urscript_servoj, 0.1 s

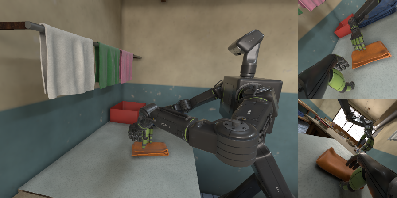R joints 55 10 -56 42 117 -78 -95, 511 23 32, -13 48 -87, -23 84 50, 51, tips 15 13 125, 21 79 125, 4 79 125, -12 80 121, -27 82 110. L joints 67 62 -71 100 93 -50 -21, 506 227 132, 5 -7 -100, -61 79 -9, 49, tips 14 -15 125, 21 -79 125, 4 -79 125, -13 -80 121, -28 -82 109. Torso joints 464. Base. Camera 324 859 487, 23 -95 -21, -97 -24 4
servoj([0.9676, 0.1818, -0.9806, 0.7310, 2.0402, -1.3550, -1.6654]) # right
rq_move(119) # right
set_thumb([0.015, 0.013, 0.125]) # right
set_index([0.021, 0.079, 0.125]) # right
set_middle([0.004, 0.079, 0.125]) # right
set_ring([-0.012, 0.080, 0.121]) # right
set_little([-0.027, 0.082, 0.110]) # right
servoj([1.1684, 1.0799, -1.2457, 1.7466, 1.6311, -0.8738, -0.3711]) # left
rq_move(124) # left
set_thumb([0.014, -0.015, 0.125]) # left
set_index([0.021, -0.079, 0.125]) # left
set_middle([0.004, -0.079, 0.125]) # left
set_ring([-0.013, -0.080, 0.121]) # left
set_little([-0.028, -0.082, 0.109]) # left
set_torso([0.464])
set_base([0.000, 0.000, 0.0000])

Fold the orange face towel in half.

servoj([0.9631, 0.1722, -0.9799, 0.7310, 2.0379, -1.3466, -1.6640]) # right
rq_move(116) # right
set_thumb([0.015, 0.012, 0.124]) # right
servoj([1.1682, 1.0800, -1.2455, 1.7457, 1.6320, -0.8740, -0.3721]) # left
set_thumb([0.015, -0.015, 0.125]) # left
set_middle([0.004, -0.080, 0.125]) # left
set_little([-0.027, -0.081, 0.109]) # left
set_base([0.000, 0.000, 0.0003])
